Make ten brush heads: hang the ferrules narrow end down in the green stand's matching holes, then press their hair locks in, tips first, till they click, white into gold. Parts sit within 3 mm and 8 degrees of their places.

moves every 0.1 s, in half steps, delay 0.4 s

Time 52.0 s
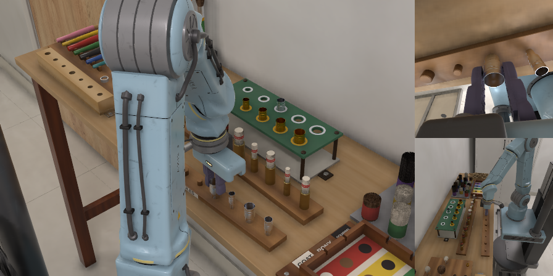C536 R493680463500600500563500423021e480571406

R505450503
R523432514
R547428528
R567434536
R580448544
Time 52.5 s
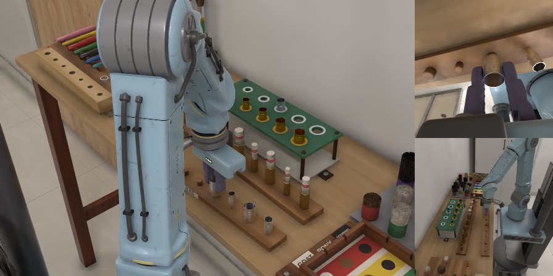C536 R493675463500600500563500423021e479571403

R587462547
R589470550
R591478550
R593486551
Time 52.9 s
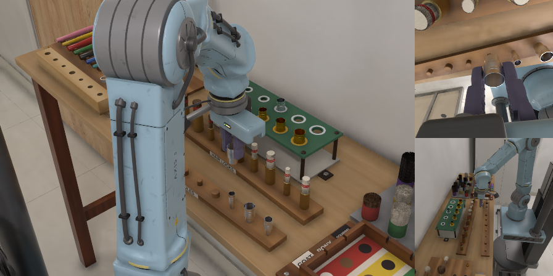C536 R506661470500600500564500423021e482571403

R593496551
R589506550
R578522543
R564534536
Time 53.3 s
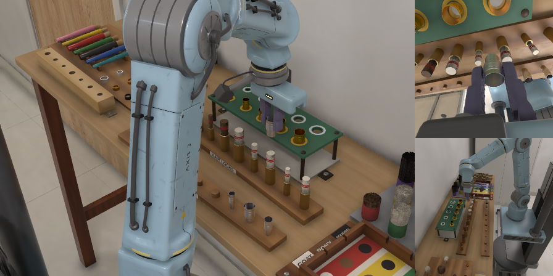C536 R525656482500600500564500423021e490574415

R538536521
R516532510
R504518501
hold
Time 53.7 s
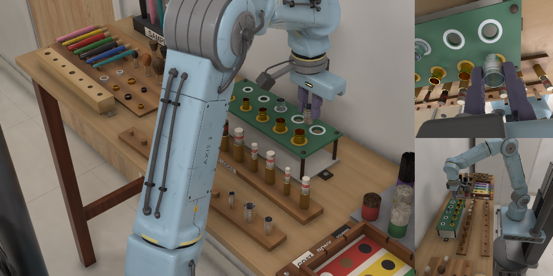C536 R542660492500600500564500423021e500581428

R500500500
hold
hold
hold
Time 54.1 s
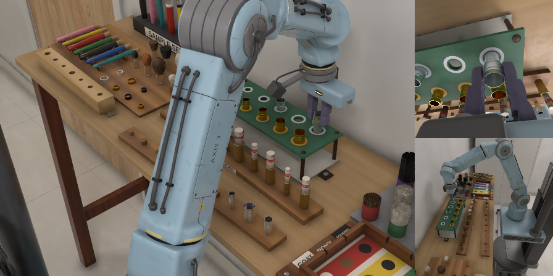C536 R544664493500600500564500423021e502583430

R500504500
R500508500
R500510500
R500510500
R500512500
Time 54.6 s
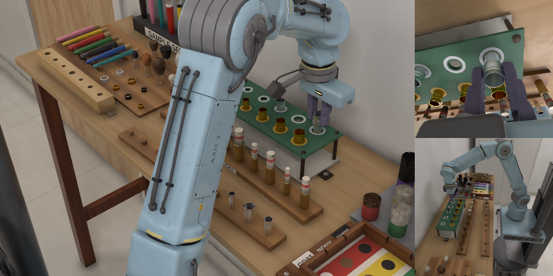C536 R544664493500600500564500423021e502583430

R498512500
R498512500
R500508500
R500504500
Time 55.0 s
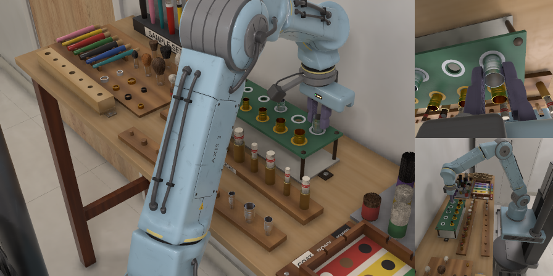C536 R544667493500600500564500423021e502583431

hold
hold
R500500500500500500510
R500500500500500500506
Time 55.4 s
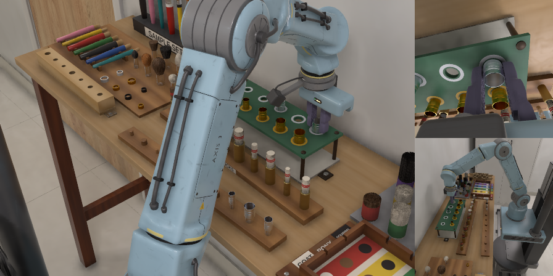C536 R544668493500600500564500423021e503584432

hold
hold
hold
hold
R500476502
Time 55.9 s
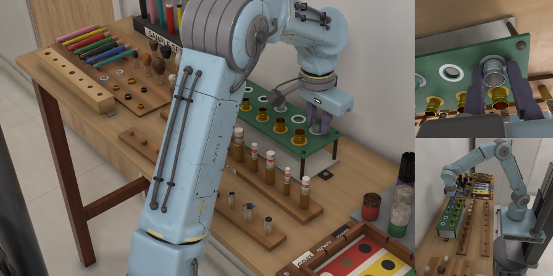C536 R544668493500600500564500423027e503584432

R496452501
R482438488
R470440472500500500491
R449464455
R432496441
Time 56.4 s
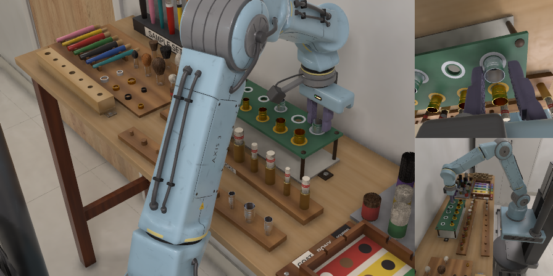C536 R544663493500600500564500423027e501582430

R427516435
R425522435
R425528435
R426530437
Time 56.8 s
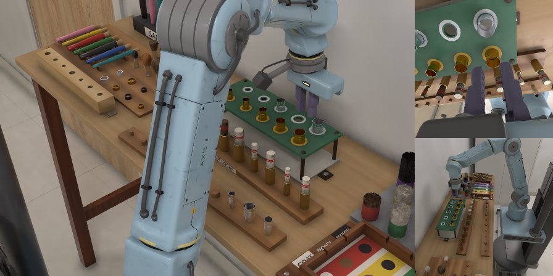C536 R534656484500600501564500423018e493576419

R428534438
R432536441
R437534446
R446532452
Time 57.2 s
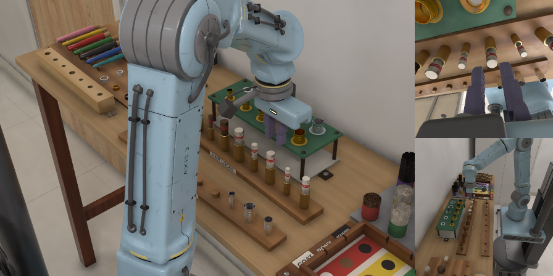C536 R518662469500600501563500423018e485572406

R461528464
R474520479
R488512491
hold
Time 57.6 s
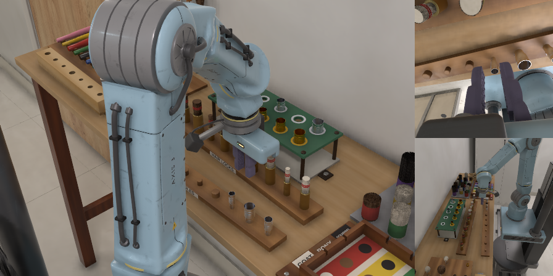C536 R503670456500600500563500423018e479570396

hold
hold
R500514500
R500530498
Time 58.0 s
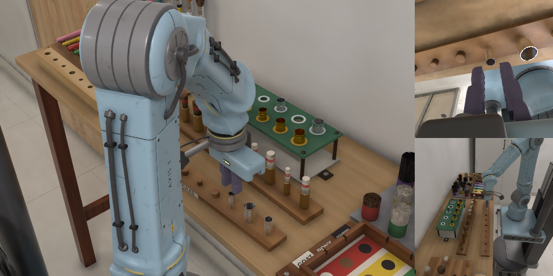C536 R501672454500600500563500423018e478570395

R502536499
R502532499
R500520498
R500508498
hold
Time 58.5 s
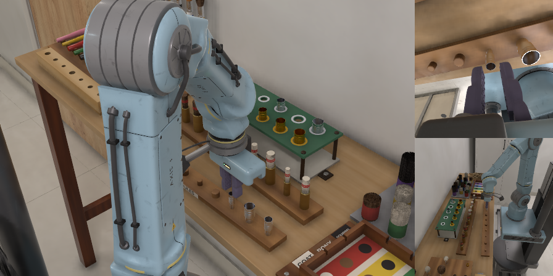C536 R501677454500600500564500423018e480570398

hold
R500500500500500500490
hold
hold
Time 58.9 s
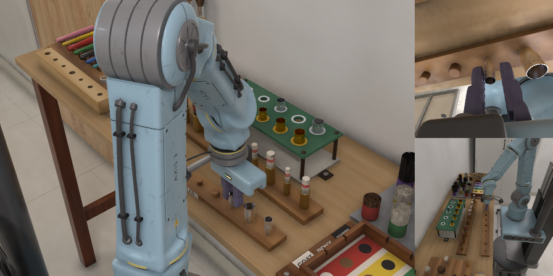C536 R501680453500600500563500423018e481571400

hold
hold
R500500500500500500496
hold
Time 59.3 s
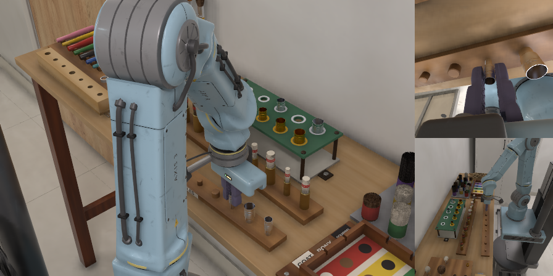C536 R501680453500600500563500423011e481571400

hold
R500478500
R501452504
R505434524
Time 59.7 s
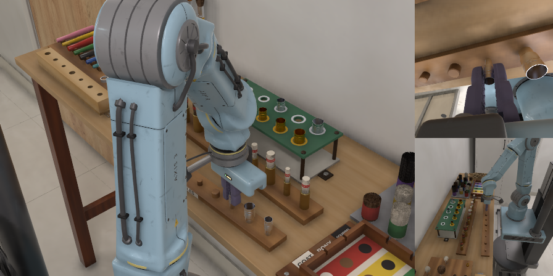C536 R501680453500600500563500423011e481571400

R509430549
R512438571
R513454583
R515466594
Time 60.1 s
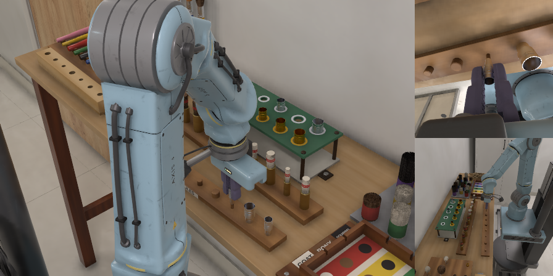C536 R502673454500600500563500423011e479570396

R514474596
R514482596
R516486598
R516490598
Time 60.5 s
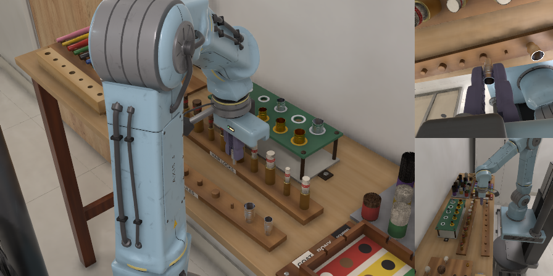C536 R504661470500600500563500423011e482571404

R516494598e518532582
R515500600
R514502598
R516508596
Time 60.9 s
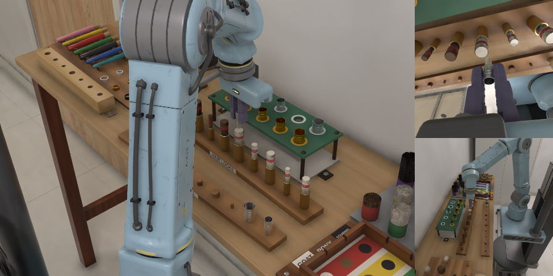C536 R507656494500600500564500423011e487576421

R514514596
R513522585
R512526573
R509528547
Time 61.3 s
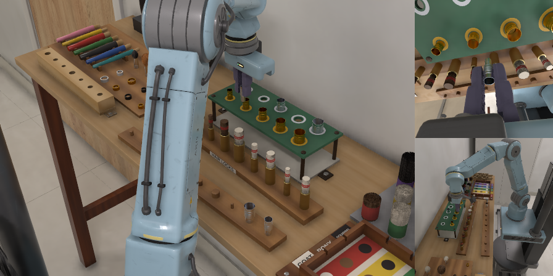C536 R509656513500600500564500423011e491585439

R505524524
R502514509
R500506502
hold
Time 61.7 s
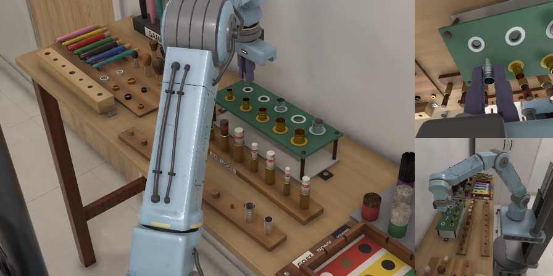C536 R512662531500600500564500423011e493596453

hold
hold
hold
R502504499
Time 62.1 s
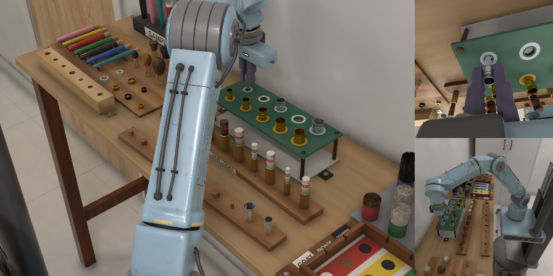C536 R512664532500600500564500423011e494597454

R502508499
R500510500
R498510500
R500500500
hold
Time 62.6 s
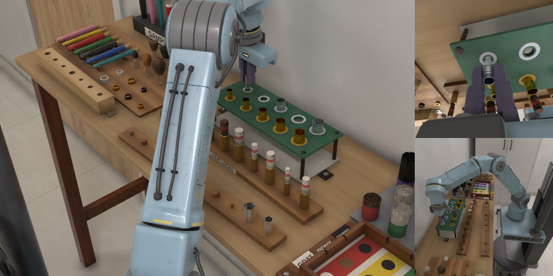C536 R512665532500600500564500423011e494597454

hold
hold
hold
hold
